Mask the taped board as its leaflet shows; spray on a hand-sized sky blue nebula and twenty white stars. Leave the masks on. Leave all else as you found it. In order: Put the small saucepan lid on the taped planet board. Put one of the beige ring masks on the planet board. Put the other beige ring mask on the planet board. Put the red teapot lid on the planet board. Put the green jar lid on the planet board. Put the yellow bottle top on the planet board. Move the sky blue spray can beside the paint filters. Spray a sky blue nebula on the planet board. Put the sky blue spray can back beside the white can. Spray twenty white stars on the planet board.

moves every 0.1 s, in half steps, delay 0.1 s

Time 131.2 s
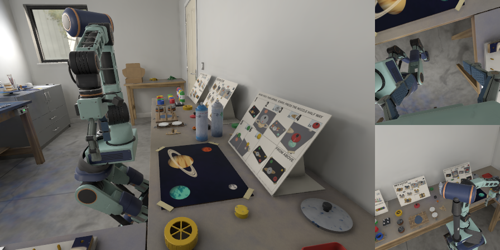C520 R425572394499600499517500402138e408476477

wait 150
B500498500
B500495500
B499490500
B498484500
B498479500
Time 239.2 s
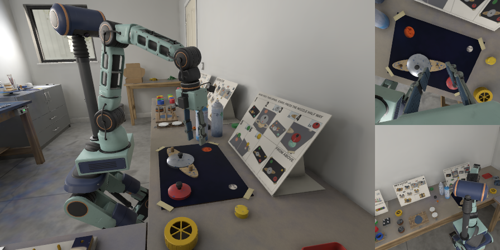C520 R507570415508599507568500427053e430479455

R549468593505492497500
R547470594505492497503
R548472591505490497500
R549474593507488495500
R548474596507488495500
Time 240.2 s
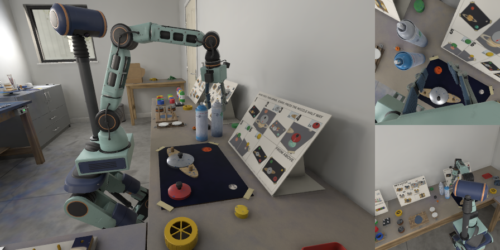C520 R533555466511598518581501441065e437481463

R549474593507488495500
R548474596507488495503
R550478595507488495500
R550484595507488495503
R551494593507488495500e554534535
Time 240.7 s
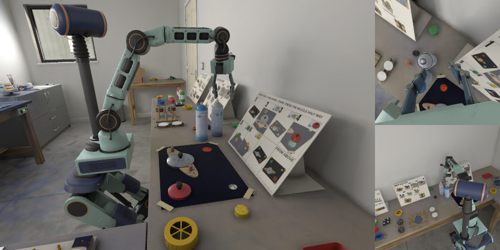C520 R546548492512596524587501451074e449486469

R554504594507490495503
R556520593507490495500
R556532586507488495504
R555544578507488495500
R556558576507490495503
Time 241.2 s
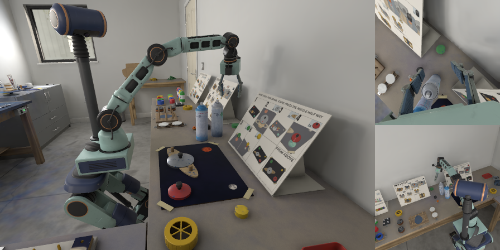C520 R561552517512595530592501461082e466499478

R552570566507492495500
R548576557505494497500
R542586549505494497500
R535596539503494498500
R521594522
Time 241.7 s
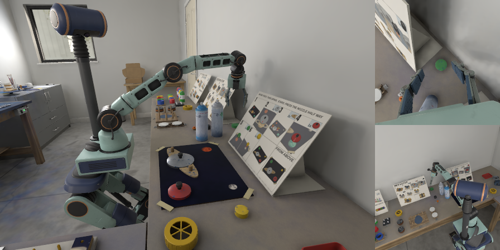C520 R573573533511593534595501468086e481519485

R513588511503500498503
R504562502
R500538497
R499516498
R500504500
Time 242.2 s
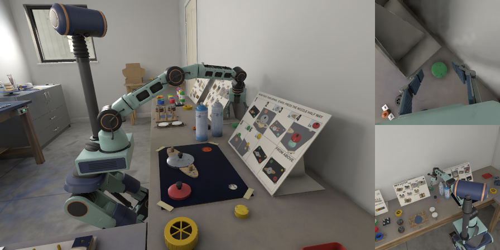C520 R576590536512593536595500469089e483523486

hold
hold
hold
hold
hold
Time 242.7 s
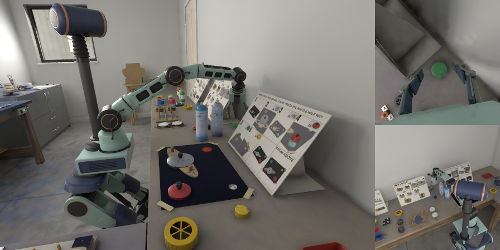C520 R576591536512593536595500469089e483522486

hold
hold
hold
hold
hold
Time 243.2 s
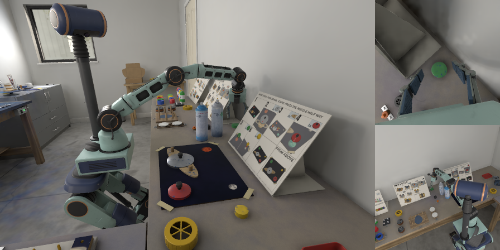C520 R576591536512593536595500468089e483522486

hold
hold
R500502500
R499510498
R498522497
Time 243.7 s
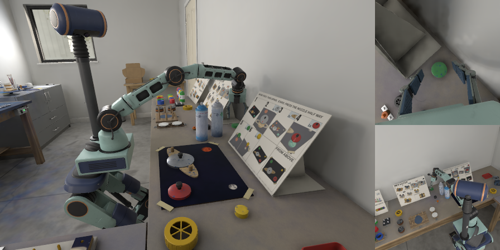C520 R576591536512593536595500468089e483522486

R498538494
R498550494
R498546497
R499530498
R500514500
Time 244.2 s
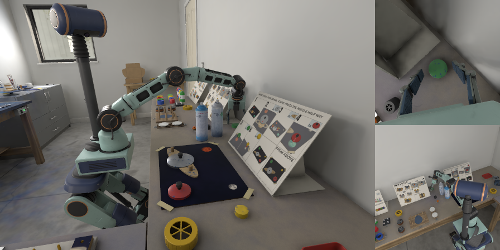C520 R575601534512593536595500469089e483523486

R500504500
hold
R500500500498500501460
hold
R500500500500500500500
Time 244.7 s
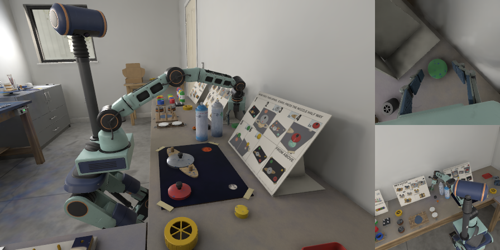C520 R575602534512593536595500469088e484523486

hold
hold
hold
hold
hold
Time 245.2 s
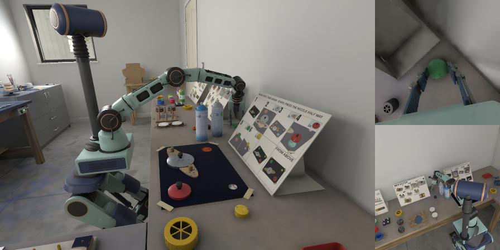C520 R575602534512593536595500469057e484523486

hold
hold
hold
hold
hold
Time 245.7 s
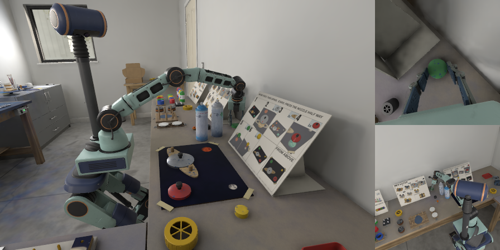C520 R575602534512593536595500469057e484523486

hold
hold
hold
hold
hold
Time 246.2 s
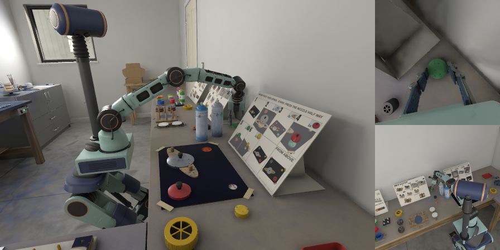C520 R575602534512593536595500469057e484523486

hold
hold
hold
hold
hold
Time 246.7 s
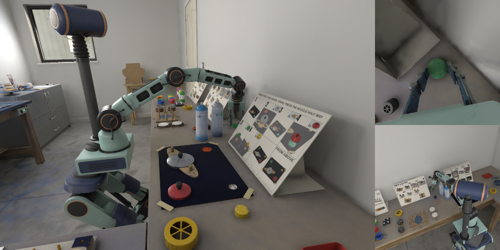C520 R575602534512593536595500469057e484523486

hold
hold
hold
hold
hold
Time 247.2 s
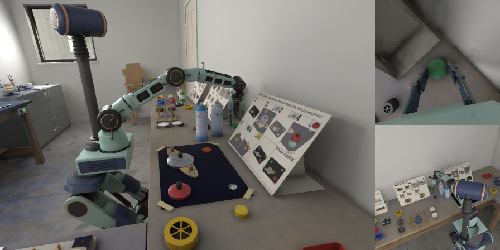C520 R575602534512593536595500469057e484523486

hold
hold
hold
hold
hold
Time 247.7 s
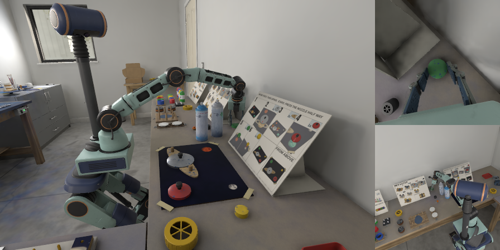C520 R575602534512593536595500469057e484523486

R500488500
R500472500
R499446496
R499424488500502500500
R496408473500504500500
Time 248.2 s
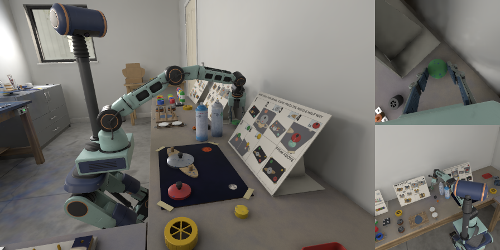C520 R575594534512593536595500468057e483522486

R494406460500508500500
R490408448500510500500
R487414443500512503500
R483420438500514503500e468456479
R479424432500518500500e459446480
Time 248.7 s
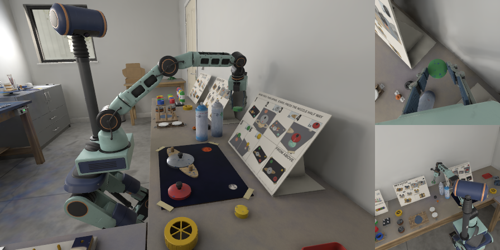C520 R573569521515593534591500459057e477511480

R471430428500520500500
R464440422498524501500
R457456418498526501500
R447470415498528501500
R442484414498532501500
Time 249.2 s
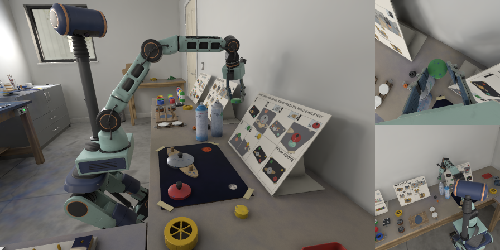C520 R563553500523593530580500441057e462495473

R435498416498534501500
R433514423500534503500
R431526424500534503500
R432536428498532501500
R433542433498532501500
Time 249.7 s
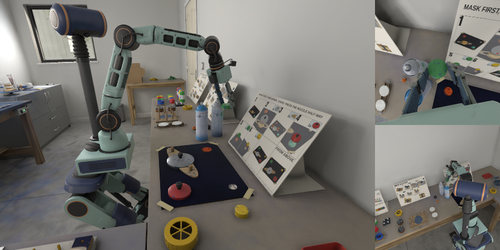C520 R545556478531592522558500418057e438481467

R432548435500532503500
R432552438498530504500
R430560446497526502500
R432568455498522501500
R446580469498514501500
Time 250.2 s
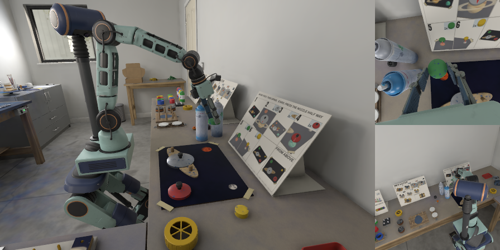C520 R526571462536593512533500406057e421477462

R467590482498508501500
R481594491500506503500
R492584496
R499562498500500500500
R499538498
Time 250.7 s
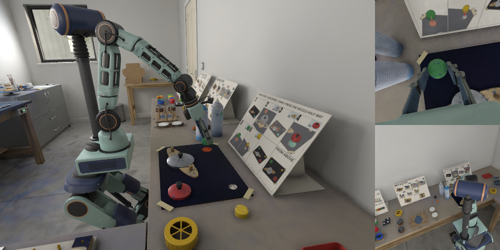C520 R520594458535593510527500404057e424477462

R497516500
R500504500
hold
hold
hold
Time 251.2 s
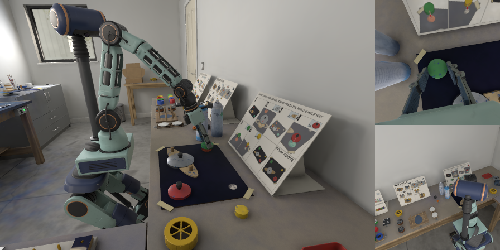C520 R520597458536593510528500404057e427478463

hold
hold
hold
hold
hold
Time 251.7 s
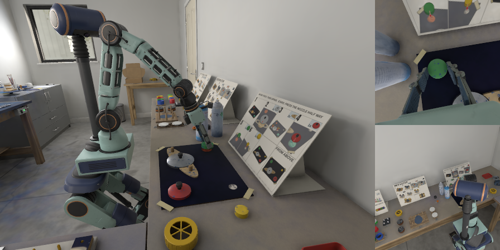C520 R520597458536593510528500404057e427478463

hold
hold
hold
hold
hold
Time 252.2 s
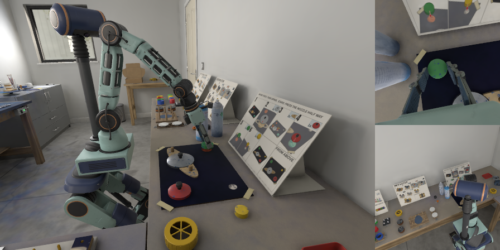C520 R520597458536593510528500404057e427478463

hold
hold
hold
R498508501
R496516501
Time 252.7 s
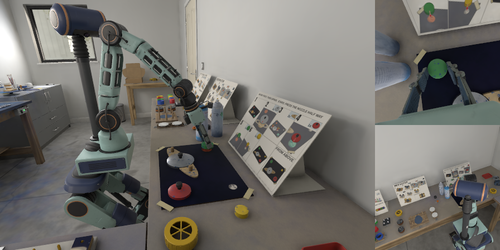C520 R520597458536593510528500404057e427478463

R497520500
R497518500500500500519
R498512501
hold
hold
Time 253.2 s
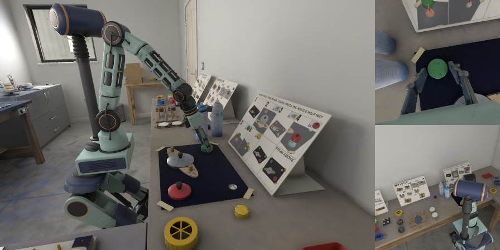C520 R519602458536593510528500404074e430478463

hold
hold
hold
hold
hold
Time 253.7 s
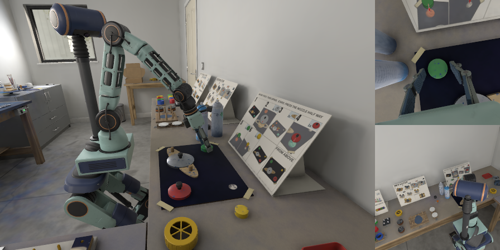C520 R519601458536593510528500404076e429478463

hold
hold
hold
hold
hold
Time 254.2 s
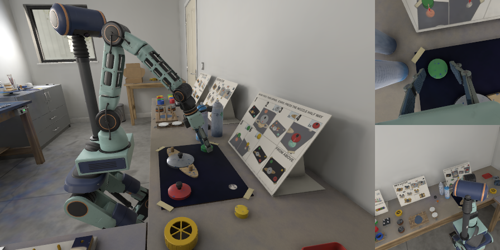C520 R519601458536593510528500404076e429478463

hold
hold
hold
hold
hold
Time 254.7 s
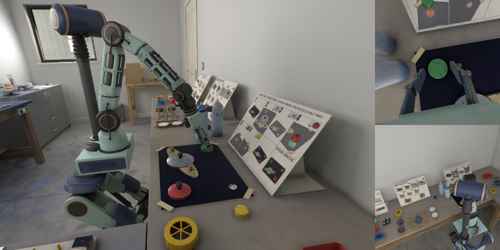C520 R519601458536593510528500404076e429478463

hold
hold
hold
hold
hold
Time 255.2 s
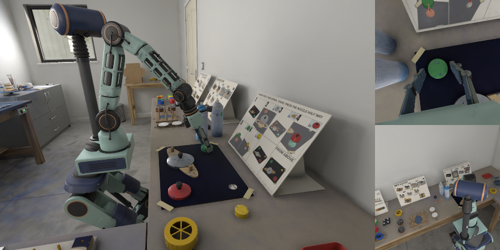C520 R519601458536593510528500404076e429478463

hold
hold
hold
hold
hold
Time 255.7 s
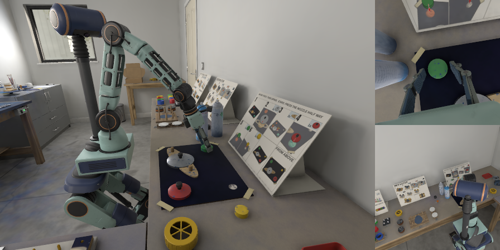C520 R519601458536593510528500404076e429478463

hold
hold
hold
hold
hold
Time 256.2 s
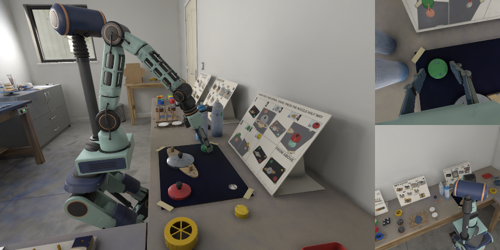C520 R519601458536593510528500404076e429478463

hold
hold
R500488497
R501472492
R506458471500500503500
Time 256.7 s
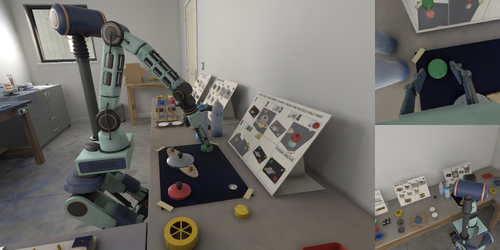C520 R519600458536593510528500404076e429478463

R509452447497500507500
R515460418497500510500
R518476401497500510497
R519488396498500511500
R518490394498500511500
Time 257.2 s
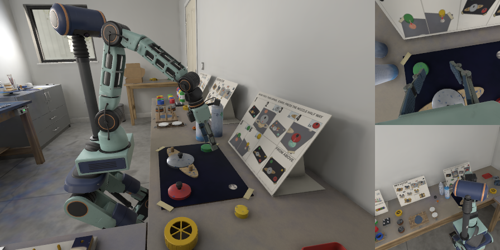C520 R523590438529595509528500404074e430479460

R519492391495500511500
R519494391495502511500e565526481
R520494393495502511500
R520494393495500511500
R519494391495500511497
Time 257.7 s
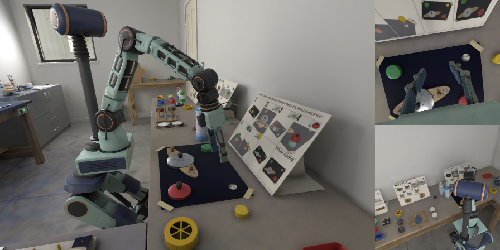C520 R528588409518598506527500404073e447485455

R518496394497500510500
R520496393497500510500
R519498391495500511500
R519500391494500509500
R518502394494500509500
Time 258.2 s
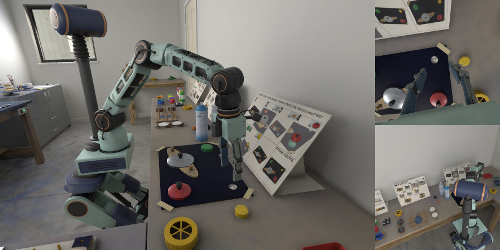C520 R533586380507600503528501404070e464499440

R517506400494500509500
R518512414496500508500
R511518443498500504500
R506520471498500501500
R503512490
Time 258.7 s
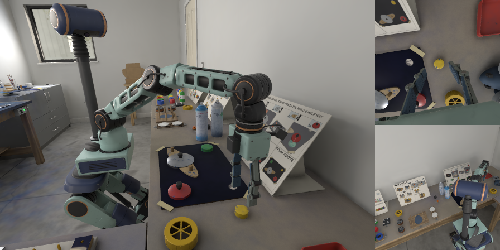C520 R536590358500600501528501404070e474520421

hold
hold
hold
hold
hold
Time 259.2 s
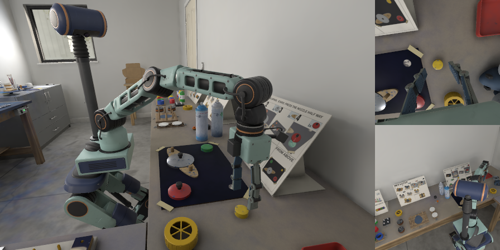C520 R536591358500600500528500404070e474522420

hold
hold
hold
hold
hold
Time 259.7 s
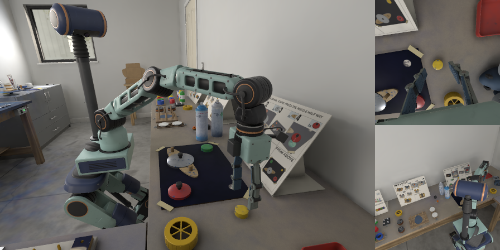C520 R536590358500600500528500404070e474522420

hold
hold
hold
hold
hold
